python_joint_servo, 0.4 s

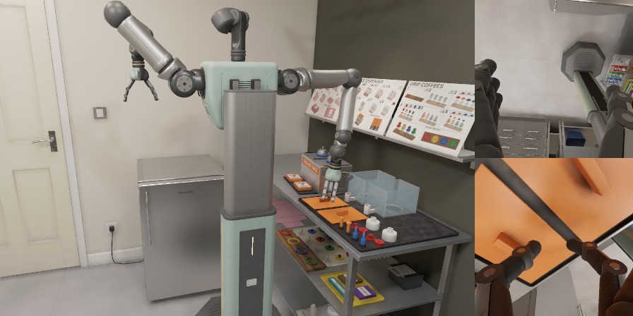R joints -9 97 -91 114 10 -12 -54, 26 -495 85, 0 8 -100, -78 63 5, 30, tips 0 -25 145, 23 103 129, 0 23 146, -23 103 129. L joints 0 137 9 121 -69 43 -137, 391 399 564, 0 0 -100, 0 -100 0, 126, tips 0 76 145, 23 -74 147, 0 -74 147, -23 -74 147. Torso joints 937. Base. Camera -1344 436 728, 92 -29 -27, -30 -95 1
right.servo_j([-0.159, 1.701, -1.587, 1.988, 0.182, -0.202, -0.940])
right.gripper.move(0.030)
right.move_thumb(0.000, -0.025, 0.145)
right.move_index(0.023, 0.103, 0.129)
right.move_middle(0.000, 0.023, 0.146)
right.move_ring(-0.023, 0.103, 0.129)
left.servo_j([0.007, 2.383, 0.163, 2.104, -1.196, 0.757, -2.391])
left.gripper.move(0.126)
left.move_thumb(0.000, 0.076, 0.145)
left.move_index(0.023, -0.074, 0.147)
left.move_middle(0.000, -0.074, 0.147)
left.move_ring(-0.023, -0.074, 0.147)
torso.move(0.937)
base.move(0.000, 0.000, 0.000)

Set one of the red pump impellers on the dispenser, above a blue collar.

right.servo_j([-0.342, 1.568, -1.800, 1.790, 0.633, -0.036, -1.099])
right.move_thumb(0.000, -0.025, 0.144)
right.move_index(0.023, 0.102, 0.129)
left.servo_j([0.006, 2.384, 0.164, 2.103, -1.196, 0.757, -2.391])
